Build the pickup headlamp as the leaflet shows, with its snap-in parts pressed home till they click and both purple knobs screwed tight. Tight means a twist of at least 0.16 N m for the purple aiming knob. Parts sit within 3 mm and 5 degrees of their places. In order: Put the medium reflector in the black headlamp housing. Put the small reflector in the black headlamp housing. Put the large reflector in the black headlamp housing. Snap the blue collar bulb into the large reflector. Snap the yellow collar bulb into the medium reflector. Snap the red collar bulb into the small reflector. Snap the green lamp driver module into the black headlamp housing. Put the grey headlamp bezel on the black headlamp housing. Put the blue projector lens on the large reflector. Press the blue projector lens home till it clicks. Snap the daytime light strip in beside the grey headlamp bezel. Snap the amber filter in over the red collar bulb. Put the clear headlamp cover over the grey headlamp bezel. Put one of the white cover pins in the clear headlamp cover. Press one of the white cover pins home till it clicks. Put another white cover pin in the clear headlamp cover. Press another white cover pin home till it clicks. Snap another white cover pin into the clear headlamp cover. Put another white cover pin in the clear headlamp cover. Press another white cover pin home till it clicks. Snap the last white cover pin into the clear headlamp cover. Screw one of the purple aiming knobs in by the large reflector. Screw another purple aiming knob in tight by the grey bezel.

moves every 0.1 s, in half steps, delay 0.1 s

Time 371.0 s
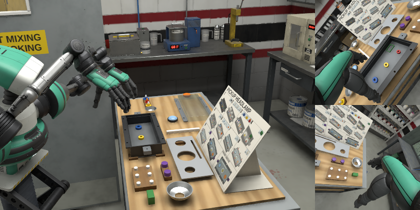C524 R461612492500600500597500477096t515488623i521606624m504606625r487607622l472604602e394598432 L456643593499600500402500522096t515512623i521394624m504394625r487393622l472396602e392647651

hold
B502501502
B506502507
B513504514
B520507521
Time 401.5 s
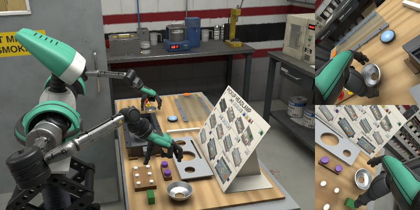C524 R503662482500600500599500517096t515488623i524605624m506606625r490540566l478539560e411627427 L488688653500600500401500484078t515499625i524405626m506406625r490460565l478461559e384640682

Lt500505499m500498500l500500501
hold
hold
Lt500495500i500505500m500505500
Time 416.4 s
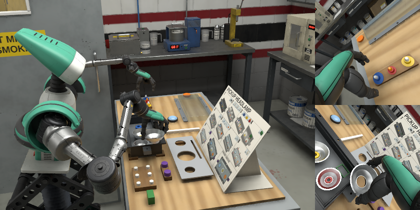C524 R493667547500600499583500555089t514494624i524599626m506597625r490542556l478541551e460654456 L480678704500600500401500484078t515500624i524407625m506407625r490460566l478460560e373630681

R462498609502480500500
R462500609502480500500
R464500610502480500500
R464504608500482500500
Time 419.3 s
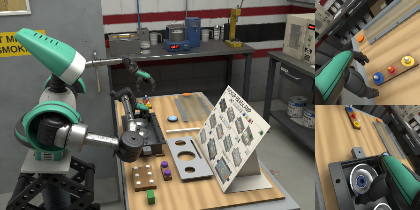C524 R473687609499600501563500578089t515494624i524600626m506597625r490543556l478541551e472661507 L480678704500600500401500484078t515500624i524407625m506407625r490460566l478460560e373630681

hold
Li499499500m500501500
Lt500503500i497496500m499513497
Lt500507500i495491500m499536483
Lt500511499i493490499m500544463
Lt500510499i494492498m501535458
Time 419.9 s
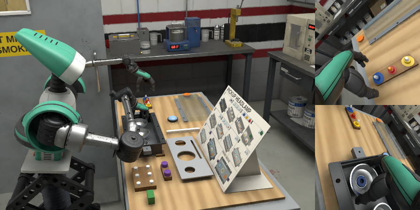C524 R473687609499600501563500578089t515494624i524600626m506597625r490543556l478541551e472661507 L480678704500600500401500484074t515505624i520400626m505432616r490460566l478460560e373630681

Lm501516469
hold
Lm500501493
Lm500500496
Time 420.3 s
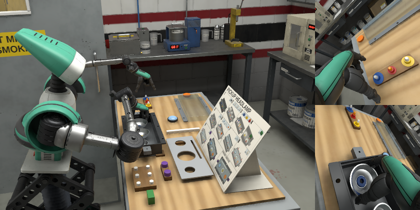C524 R473687609499600501563500578089t515494624i524600626m506597625r490543556l478541551e472661507 L480678704500600500401500484072t515513623i515394624m506457578r490460566l478460560e373630681

Rt500507501i500496500m500496500 Lt500491502i500505502
R500498500t500501500i500499500m500499500 Lt501485502i500511502
Rt500499500i500501500m500501500 Lt501485502i500511502
Rt500499500i500502500m500502500 Li500512500
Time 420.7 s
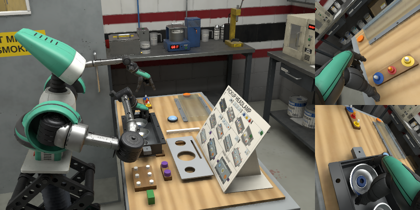C524 R473687609499600501563500578091t515493624i524600625m506597625r490543556l478541551e472661507 L480678704500600500401500484058t515503624i515402626m506457575r490460566l478460560e373630681

R500498498t500499500i500502500m500503500 Li500510500
R501498492t500498500i500503500m500503500 Lt500499498i500510500
R502494490t500496499i500503499m500507500r500498503l500499501 Lt499494499i500511500
R501484494i500502499r500497504l501498505 Lt500491500i500510500
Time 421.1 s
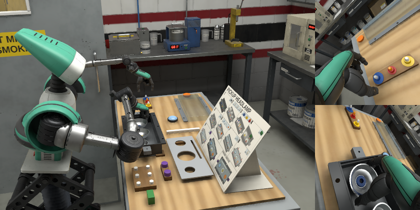C524 R473687608499600501563500578096t515490624i524604625m506601625r490543556l478541551e472661506 L480678704500600500401500484044t516495625i515415626m506457575r490460566l478460560e373630681

R499466494i500502499r500498507 Lt500490500i500510500
R501448484l500499503 Lt500490500i500512500
R503446456498496498500r500500504l500500502 Lt500491500i500506500
R509458420499490496500l500500502e505484430 Lt500491500i500507500
